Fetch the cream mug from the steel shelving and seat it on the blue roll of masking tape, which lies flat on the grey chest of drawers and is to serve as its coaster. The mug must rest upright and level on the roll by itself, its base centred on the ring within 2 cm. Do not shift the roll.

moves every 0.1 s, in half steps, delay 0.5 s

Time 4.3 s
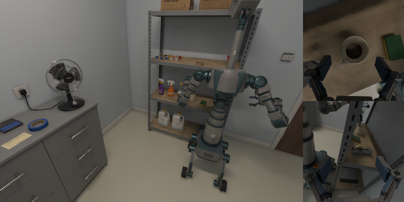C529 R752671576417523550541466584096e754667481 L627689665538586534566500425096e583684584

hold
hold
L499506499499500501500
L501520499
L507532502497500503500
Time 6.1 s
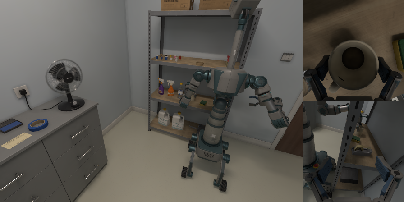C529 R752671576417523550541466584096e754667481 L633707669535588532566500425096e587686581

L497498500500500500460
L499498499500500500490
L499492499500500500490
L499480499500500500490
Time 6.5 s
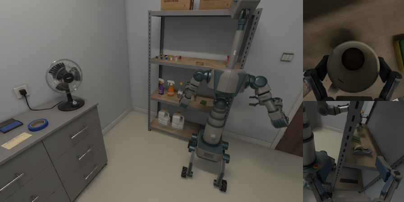C529 R752671576417523550541466584096e754667481 L633708669535588532566500425093e587686581

L499466501
L497458500
L499458499
L499464499
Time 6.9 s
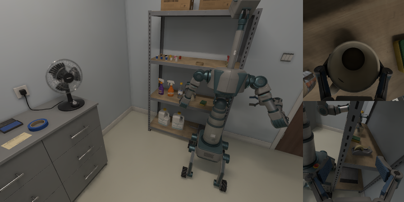C529 R752671576417523550541466584096e754667481 L633708669535588532566500425078e587686581

L497476500
hold
hold
hold
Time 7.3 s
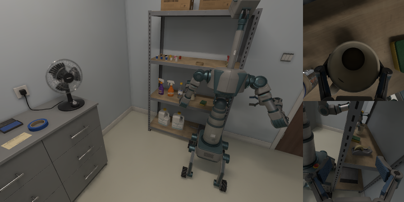C529 R752671576417523550541466584096e754667481 L633702669535588532567500425078e587686583

B498501500
B492503501
B485506502
L496494496 B477509503
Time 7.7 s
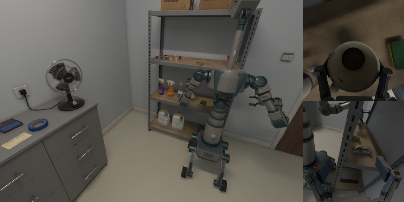C529 R752671576417523550541466584096e754667481 L633698669535588532566500425077e588685585

B470511503
B463514504
R496496499 B457516505
B451518505
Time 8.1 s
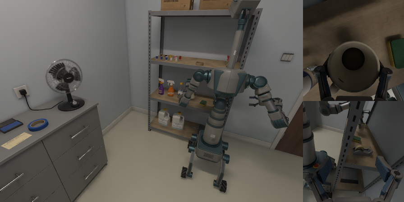C529 R750671573416523550541466585096e752667479 L630698666535588532567500425077e585685582

B446520506
B441521507
B438522507
B435524507
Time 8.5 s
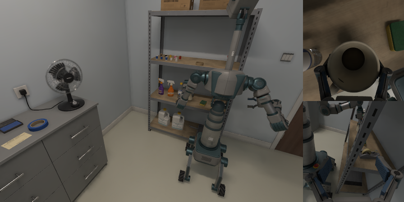C529 R738671562416523549540466585096e742667467 L617698654535588532568500426077e573685569

B434525507
B433524507
B434524507
B435524508
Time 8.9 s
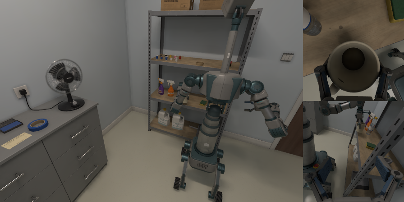C529 R722671546415523547538466586096e730667454 L600698636534588533569500427077e560685553

B437523507
B439522507
B443521506
L500496500 B448520506
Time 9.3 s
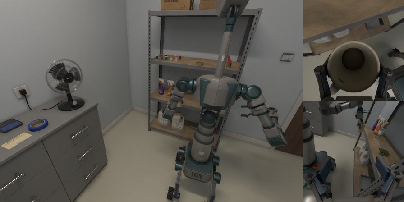C529 R699671522414523545536466587096e707667427 L575698608533588534570500429077e535685522

B453518505
B459515505
B466512504
B473510503
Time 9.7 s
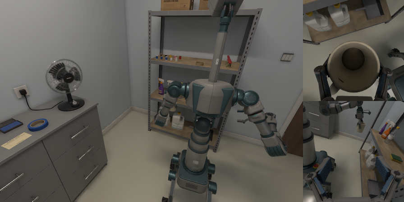C529 R681671501413523543534466587096e691667407 L555698585533588534572500431077e517685498

B480507502
B487505501
B494503501
B497504506
